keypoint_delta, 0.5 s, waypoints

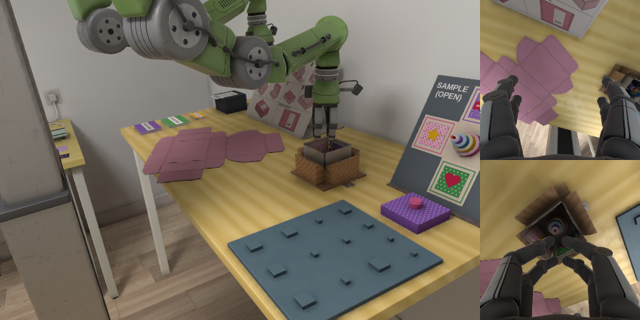R 188 355 947, -6 100 1, -9 0 -100, 10, tips 19 -16 145, 18 11 145, -18 11 145, -18 -11 144. L 46 227 1223, 0 100 0, 73 0 -69, 126, tips 18 74 147, 18 -74 147, -18 -74 147, -18 74 147. Base. Camera 476, -4 39 92, 99 10 0

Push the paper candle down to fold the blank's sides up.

R503506505479499497517499484t500497501i500507502m500507502r500493502 L500500500 B500500500
